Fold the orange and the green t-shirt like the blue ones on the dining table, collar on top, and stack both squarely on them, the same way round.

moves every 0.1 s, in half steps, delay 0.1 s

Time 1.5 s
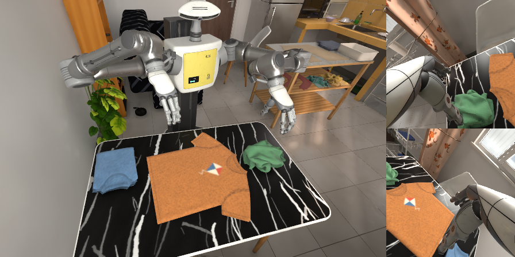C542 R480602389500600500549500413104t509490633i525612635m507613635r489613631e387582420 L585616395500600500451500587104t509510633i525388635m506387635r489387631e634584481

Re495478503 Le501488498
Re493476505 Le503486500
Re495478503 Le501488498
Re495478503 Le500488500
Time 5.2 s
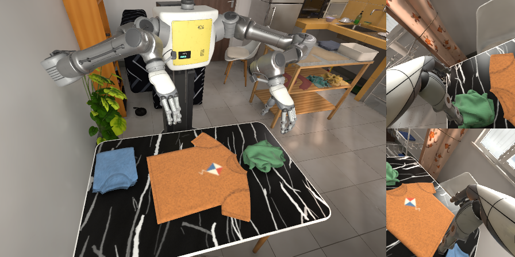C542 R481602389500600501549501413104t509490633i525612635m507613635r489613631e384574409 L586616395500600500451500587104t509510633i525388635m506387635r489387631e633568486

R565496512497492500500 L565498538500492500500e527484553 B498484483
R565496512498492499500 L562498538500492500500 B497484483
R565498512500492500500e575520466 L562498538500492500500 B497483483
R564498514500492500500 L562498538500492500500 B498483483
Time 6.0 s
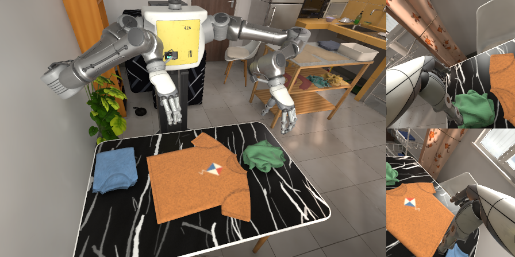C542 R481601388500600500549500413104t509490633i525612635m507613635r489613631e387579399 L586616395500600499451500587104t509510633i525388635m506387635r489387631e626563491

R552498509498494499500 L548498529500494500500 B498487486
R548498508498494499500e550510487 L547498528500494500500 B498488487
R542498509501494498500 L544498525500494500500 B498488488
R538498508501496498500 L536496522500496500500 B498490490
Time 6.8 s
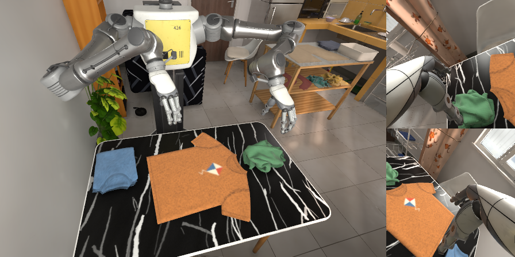C542 R481601389500600500549500413104t509490633i525612635m507613635r489613631e388580397 L586616395500600500451500587104t509510633i525388635m506387635r489387631e619557495

R507498504 L506498508 B500497497
L503496503
L502498501500498500500
hold
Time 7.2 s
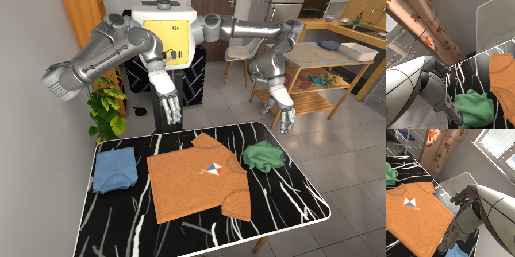C542 R481601389500600500549501413104t509490633i525612635m507613635r489613631e388580397 L586616395500600500451500587104t509510633i525388635m506387635r489387631e618556496

hold
R497498503 L496496502
hold
hold
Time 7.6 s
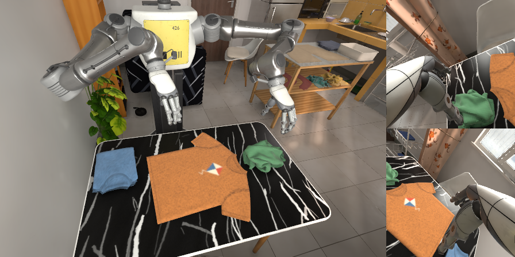C542 R481601389500600500549501413104t509490633i525612635m507613635r489613631e388580397 L586616395500600500450500587104t509510633i525388635m506387635r489387631e618556496

hold
hold
R502500507503500497500
R510504516509500492500e497504500
R517508527517500486500e493502502
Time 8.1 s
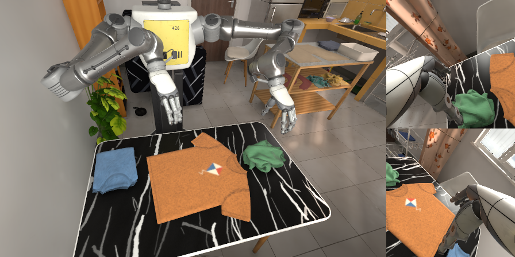C542 R481601389500600501549501413104t509490633i525612635m507613635r489613631e388580397 L586616395500600500450500587104t509510633i525388635m506387635r489387631e618556496

R526510537523502478500e492504504
R533512551533504473500e491508505
R540508561542508467500e488510505
R544500570554512462500e484512507
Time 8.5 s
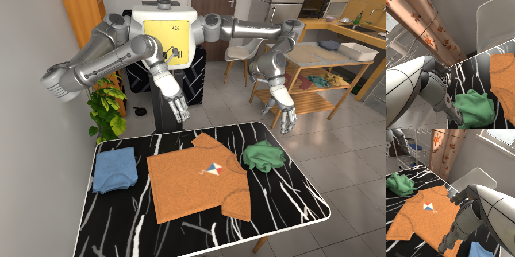C542 R490604399518596522548511413104t509490633i525612635m506613635r489613631e387581397 L586616395500600500450500587104t509510633i525388635m506387635r489387631e618556496

R546490576567516459500e485514509
R546476576578524458500e482514509
R547458569590532457500e481514510
R547442554601538459500e476518511
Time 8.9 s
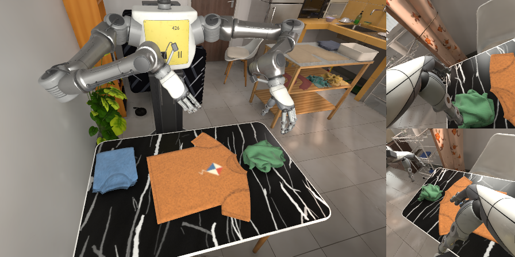C542 R500601415545571555544536418104t509490633i525612635m506613635r489613631e384583399 L586616395500600500450500587104t509510633i525388635m506387635r489387631e618556496

R543430530614544462500e477520512
R537422496626552463500e473518514
R530424457633558467500e475522515
R518434414641562470500e476524517
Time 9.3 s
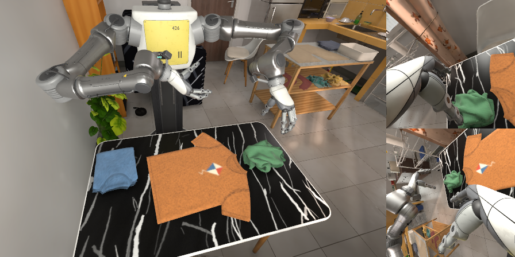C542 R513581420580490559538584462104t509490633i525612635m506613635r489613631e379585401 L586616395500600500450500587104t509510633i525388635m506387635r489387631e618556496

R509450373649566472500e480524515
R496470334656570470500e489526514
R482492310662574467500
R467518300663574462500
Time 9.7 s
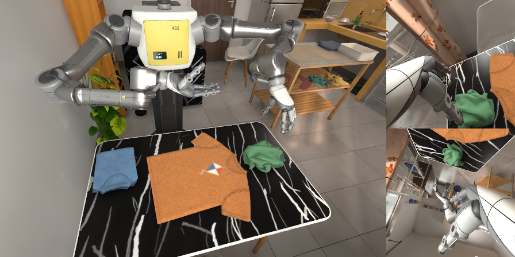C542 R515570386582450474557574537104t509490633i525612635m506613635r489613631e375588403 L586616395500600500450500587104t509510633i525388635m506387635r489387631e618556496

R451548307659574457500
R439576328652574454500e516518500
R432600356642574453500e517514498
R428614386632576453500e520512498
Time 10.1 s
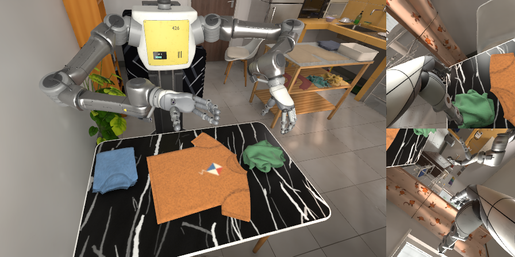C542 R502585344538508408592494538104t509490633i525612635m506613635r489613631e377591403 L586616395500600500450500587104t509510633i525388635m506387635r489387631e618556496

R429622419619576455500e520512498
R434622448608576459500e521510496
R436618474596574465500e521508496
R443608494584570473500e521506496
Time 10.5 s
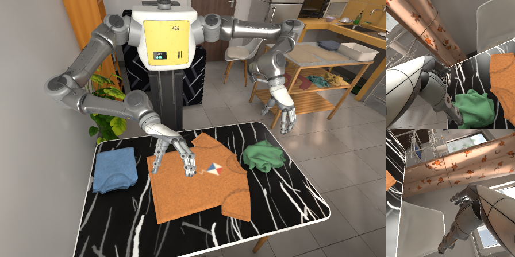C542 R487614328506575434584461463104t509490633i525612635m506613635r489613631e380593403 L586616395500600500450500587104t509510633i525388635m506387635r489387631e618556496

R450594508572566479500e518506497
R456580516562560484500e519504495
R462566521551550488500e515504497
R471550523539540493500e513502497
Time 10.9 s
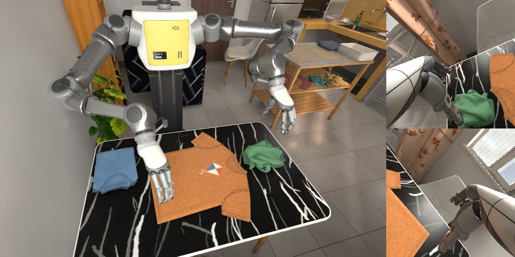C542 R477633331499597475554479419104t509490633i525612635m506613635r489613631e383595403 L586616395500600500450500587104t509510633i525388635m506387635r489387631e618556496

R478536521528532497500e514502496
R485522516520522498500e511500496
R492510509511512499500
R495502503
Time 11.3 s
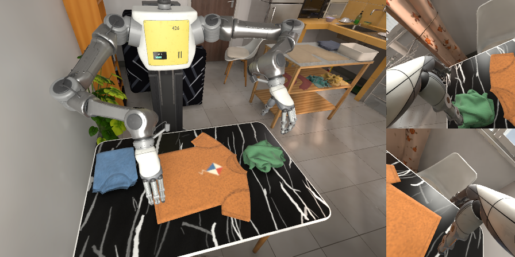C542 R473643336500600499531499405104t509490633i525612635m506613635r489613631e384595403 L586616395500600500450500587104t509510633i525388635m506387635r489387631e618556496

hold
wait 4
R497496503
hold
hold
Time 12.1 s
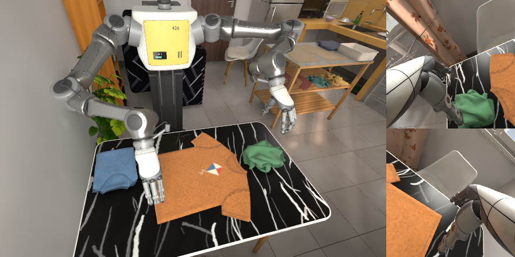C542 R472643336500600500530500405104t509490633i525612635m506613635r489613631e385595403 L586616395500600500450500587104t509510633i525388635m506387635r489387631e618556496

R496506502t500501500i500499500m500499500r500499500 L487514487500502500500t500499500i500501500m500501500r500501500
R497516503t501504501i500496501m500496500r500496500 L476532473500506500500t501496501i500504501m500504500r500504500
R499522502t501507500i500493500m500492500r500493500 L469540465500508500500t501493500i500507500m500508500r500507500
R497522500t501509500i500491500m500490500r500491500 L470540467498508499500t501491500i500509500m500510500r500509500
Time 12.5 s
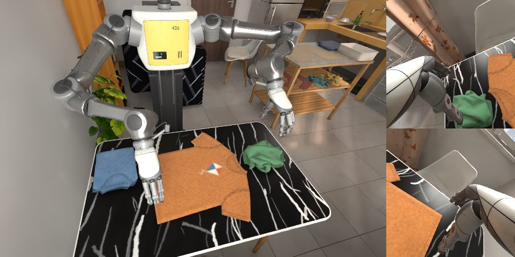C542 R472644337500600500530500405104t509491633i525611635m506612635r489612631e385596403 L584618393500600500451500587104t509509633i525389635m506388635r489388631e617559492

R497520503t502509500i500491500m500490500r500490500 L471540469498506499500t502490500i500509500m500510500r500510500
R497518503t502509500i500491500m500490500r500489500 L471538469500506500500t502490500i500509500m500510500r500511500
R499518502t502510500i500490500m500490500r500489500 L470538467500508500500t502490500i500510500m500510500r500511500
R499520502t502511500i500490500m500490500r500490500 L470538467498508499500t502490500i500511500m500510500r500510500
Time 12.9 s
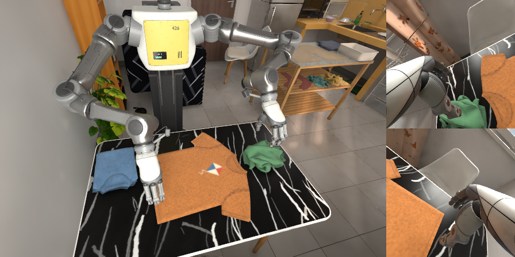C542 R472649337500600500530500405078t511504634i525598636m506598635r489598631e385599404 L578628385500600500457499590077t511496634i525402636m506402635r489402631e614567484

R497520503t500505500i500498500m500499500r500495500 L473538467498506499500t501496500i500504500m500505500r500505500
R497520503t501519498i500490499m500495499r500495500 L473538467497506500500t501496500i500504500m500505500r500505500e479528462
R499520502t500501500i500498500m500497500r500498500 L471538469497508500500t500496500m500501500r500503500e476528460
R499518502t500503500i500497500m500498500r500498500 L471536469500508500500t501481498i499511499m500505499
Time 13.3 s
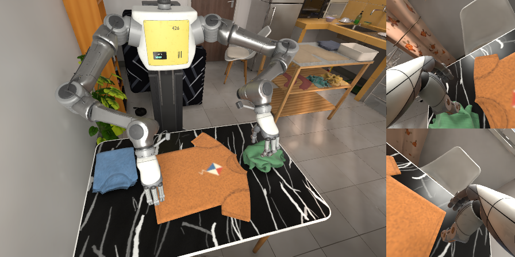C542 R472654337500600500530500405057t513517634i525588635m506591635r489589631e386601405 L572637377500600500462500592059t512487634i525411636m506411635r489411631e610574476

R499518502t499494501i500501501m500498501 L471538469500506500500t500499500i500501500m500501500
R499520502 L471538466497506500500
R497520503 L471540469498506499500
R497520503 L476540473498506499500
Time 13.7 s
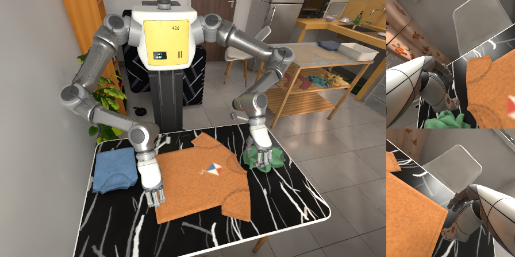C542 R472659337500600500530500405054t513516634i525586636m506587636r489587631e387604406 L566646369500600500467500594051t513481634i524415635m506414635r489413631e605580469

R499522502 L484546485
R499526502 L493554496499502502500
R499528502 L499558502
R500528503e512508502 L500556503e485532496
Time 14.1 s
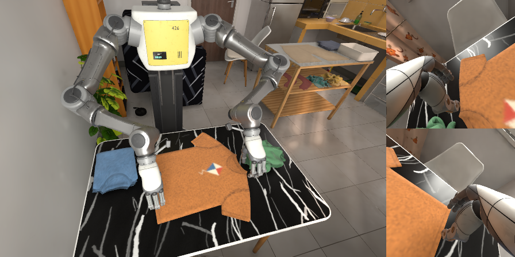C542 R472664337500600500530500405055t513515634i525586636m506586636r489587631e387606407 L562657365500600500470499595054t513484634i525414636m506414635r489413631e601588465

R499528502 L500558503e484532497
R499524502 L499554502e483534496
R497516503500500500500 L499532502
hold
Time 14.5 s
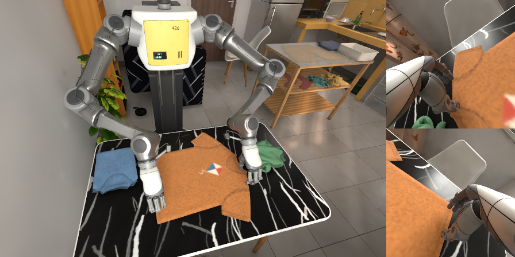C542 R472670337500600500530500405055t513515634i525586636m506586636r489587631e389608408 L562668365500600500470499595054t513484634i525414636m506414635r489413631e598594465

hold
hold
hold
hold
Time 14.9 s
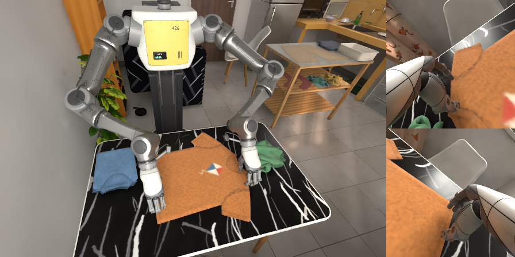C542 R472671337500600500530500405055t513515634i525586636m506586636r489587631e389609408 L562671365500600500470500595054t513484634i525414636m506414635r489413631e597595465

hold
L499496504
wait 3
R502502501 L494502501
R503508503 L491508498
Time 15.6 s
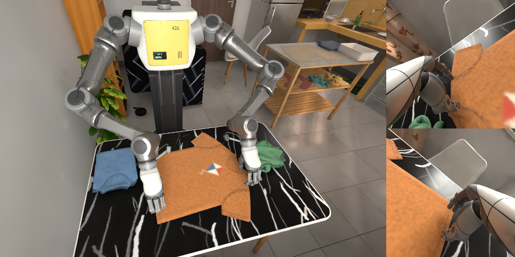C542 R472671337500600500530500405055t513515634i525586636m506586636r489587631e389609408 L563671366500600500470500595054t513484634i525414636m506414635r489413631e598595465

R503510503 L490510497
R502508501 L491508498500500497500
L494504501
hold
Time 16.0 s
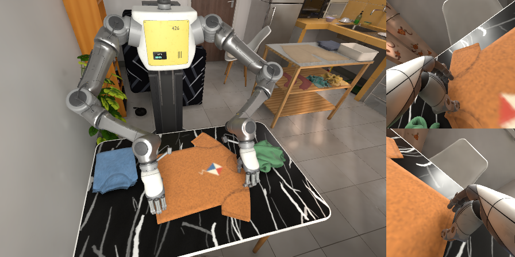C542 R473673337500600500530500405055t513515634i525586636m506586636r489587631e390610409 L561673365500600500470500595054t513484634i525414636m506414635r489413631e596597464

hold
R499500502
L499500502
R499500502 L499504502
R500500503 L499506502
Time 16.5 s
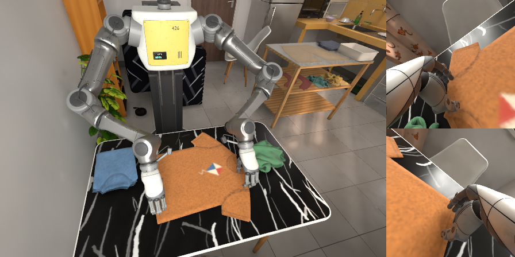C542 R473674337500600500530500405055t513515634i525586636m506586636r489587631e390610409 L561674365501600500470500595054t513484634i525414636m506414635r489413631e596597464

R500502503 L499504502
L499504502
R499500502 L499504502
R499500502 L500506503
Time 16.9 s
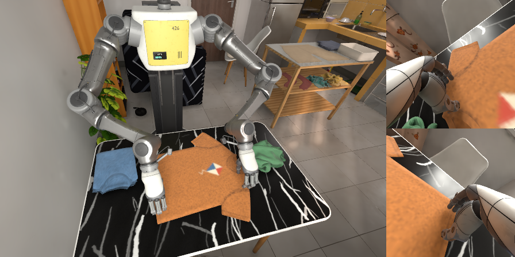C542 R473674337500600500530500405055t513515634i525586636m506586636r489587631e390610409 L560675365501600500470500595054t513484634i525414636m506414635r489413631e595598464

R497502503 L500506503
L499504502
R499500502 L499502502
R499502502 L499502502
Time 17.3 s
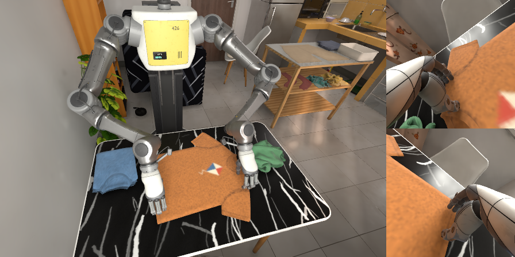C542 R473675337500600500530500405055t513515634i525586636m506586636r489587631e390611409 L561677365501600500470500595054t513484634i525414636m506414635r489413631e595599464

L499502502
hold
hold
R500500500
L499502502
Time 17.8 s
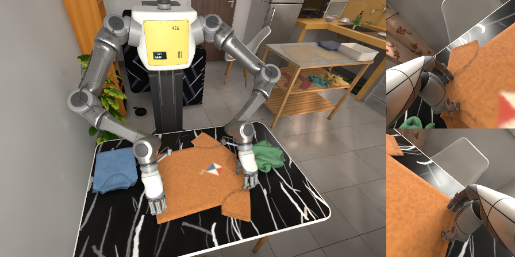C542 R473675337500600500530500405055t513515634i525586636m506586636r489587631e390611409 L561677365501600500470501595054t513484634i525414635m506414635r489413631e594600464

R499502502 L499504502
R499502502 Li501500500
Lt500500501
R499500502
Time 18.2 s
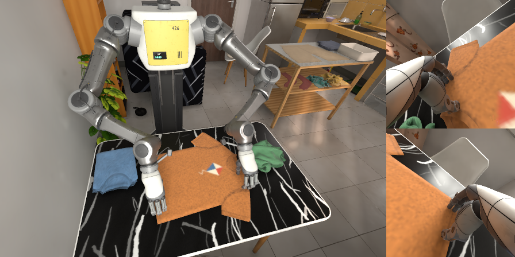C542 R473676337500600500530500405055t513515634i525586636m506586636r489587631e391611409 L561677365501600499470501595054t513485634i525414635m506414635r489413631e594600464

R499502502
L497502503
R499502502
Ri500500499
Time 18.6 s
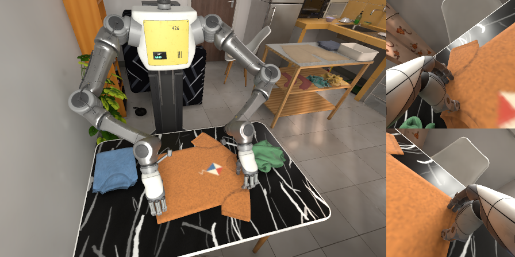C542 R473677337500600500530500405055t513515634i525586636m506586636r489587631e391612410 L561677365501600500470500595054t513484635i525414635m506414635r489413631e594600464

R499502502m500500499
L499504502t500500499
R499502502m500501500 Li499500500
hold
R499502502 Lm500499501
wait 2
Rt501504500i500497500m500497500r500496500 Lt500497500i500503500m500503500r500503500
